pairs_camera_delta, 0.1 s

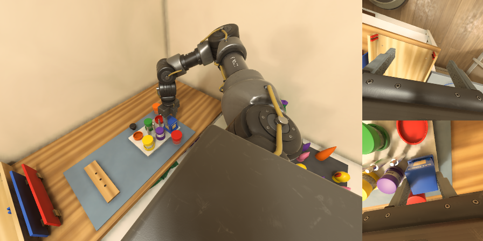R -61 -4 763, 0 67 74, 65 -56 51, 55. L -508 475 77, 0 67 74, -58 60 -55, 110. Base. Head -54 48. Camera 1457, 0 -67 -74

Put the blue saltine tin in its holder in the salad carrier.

R: position x=+0 y=+4 z=+5 grip=-13 | L: position x=+0 y=+0 z=+0 | base forward=+0 left=+0 turn_left=+0.0
